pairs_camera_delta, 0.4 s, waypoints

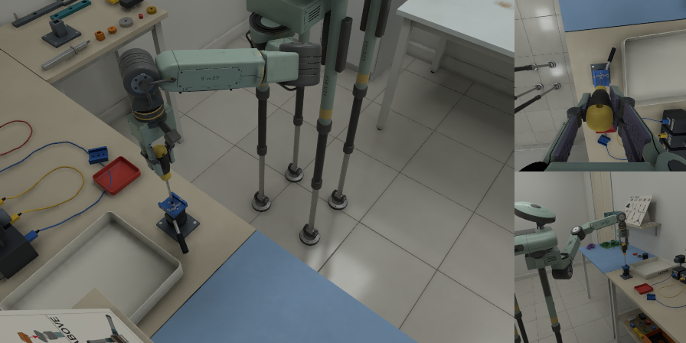R -216 -25 1026, 2 65 76, -71 54 -44, 31. Base. Camera 1025, -1 -65 -76

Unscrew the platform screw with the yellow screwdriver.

position x=+1 y=-2 z=-6 rotation rx=+0.9 ry=+26.9 rz=+31.8 grip=-31 | base forward=+0 left=+0 turn_left=+0.0
